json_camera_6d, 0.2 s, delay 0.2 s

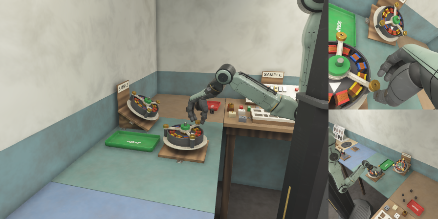R 161 46 1096, 0 95 31, -65 -24 72, 32, tips 18 29 149, 31 81 150, 8 81 150, -14 48 79. Base. Camera 512, 0 -95 -32
{"arm": {"position": [0.161, 0.046, 1.096], "rotation": [-0.762, 0.206, -0.614, -0.648, -0.238, 0.724], "gripper": 0.032, "thumb": [0.018, 0.029, 0.149], "index": [0.031, 0.081, 0.150], "middle": [0.008, 0.081, 0.150], "ring": [-0.014, 0.048, 0.079]}, "base": [0.000, 0.000, 0.000]}

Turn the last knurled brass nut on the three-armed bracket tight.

{"arm": {"position": [0.154, 0.060, 1.056], "rotation": [-0.765, 0.209, -0.609, -0.644, -0.238, 0.727], "gripper": 0.028, "thumb": [0.022, 0.034, 0.148], "index": [0.031, 0.081, 0.150], "middle": [0.008, 0.081, 0.150], "ring": [-0.014, 0.048, 0.080]}, "base": [0.000, 0.000, 0.000]}
